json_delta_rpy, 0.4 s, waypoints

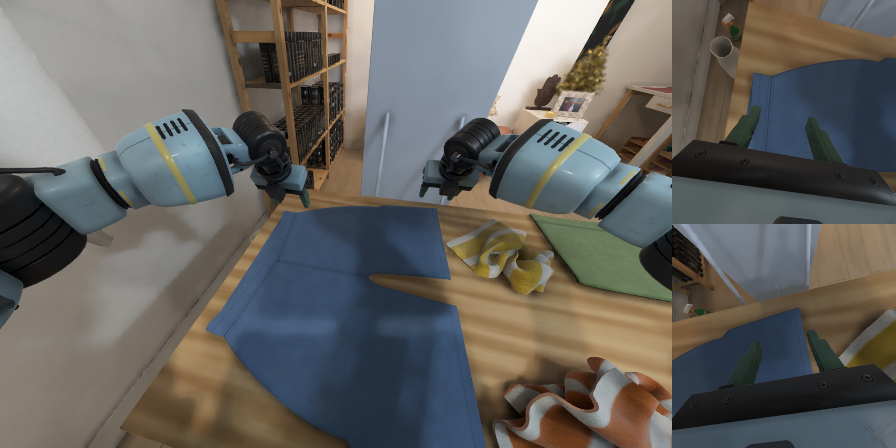R 753 -277 386, 51 -11 -85, -21 -98 0, 63. L 707 111 396, 43 -9 -90, -24 -97 -1, 64. Base. Head 0 40. Camera 228 0 721, 76 0 -65, 0 -100 0

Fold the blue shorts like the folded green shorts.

{"right": {"position": {"x": 58.4, "y": 4.9, "z": -55.1}, "rotation": {"roll": -0.7, "pitch": -3.7, "yaw": 0.0}}, "left": {"position": {"x": 77.6, "y": -26.0, "z": -65.3}, "rotation": {"roll": -2.1, "pitch": -8.4, "yaw": 0.6}}, "base": {"forward": -0.2, "left": -0.1, "turn_left": 0.0}}
